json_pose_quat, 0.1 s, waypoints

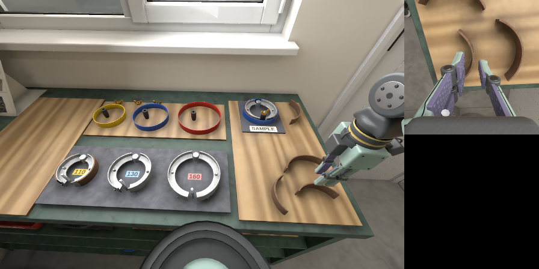R 469 -299 89, 0 1 -100, 100 -7 0, 22. Base. Camera 235 3 490, 67 3 -74, 4 -100 0
{"arm": {"position": [0.469, -0.299, 0.089], "rotation": [0.005, -0.732, -0.682, -0.002], "gripper": 0.022}, "base": [0.000, 0.000, 0.000]}

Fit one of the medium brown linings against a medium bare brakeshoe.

{"arm": {"position": [0.470, -0.304, 0.074], "rotation": [0.001, -0.725, -0.688, 0.000]}}
